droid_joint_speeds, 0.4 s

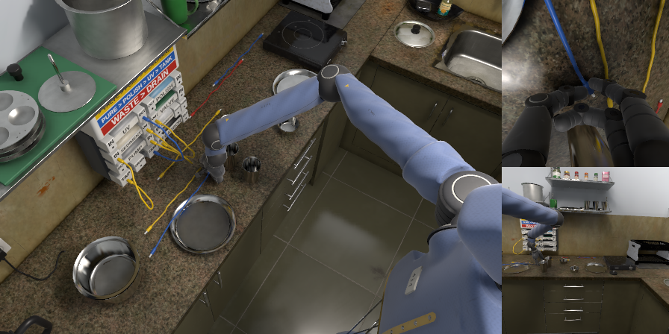R joints 76 49 -100 83 -65 -30 158, 857 -504 16, 25 -29 -92, 77 -52 37, 0, tips 0 -7 168, 15 14 176, -15 -25 119. Torso joints 858. Base. Camera 414 370 1502, 17 -53 -83, -95 -30 0

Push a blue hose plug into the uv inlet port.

[0.02, 0.01, 0.00, 0.03, -0.03, 0.00, 0.02, 1.00, 0.000, 0.000, 0.000, 0.000, 0.000, 0.000, 0.000, 0.000, 0.000, 0.001, 0.000, 0.000, 0.000]
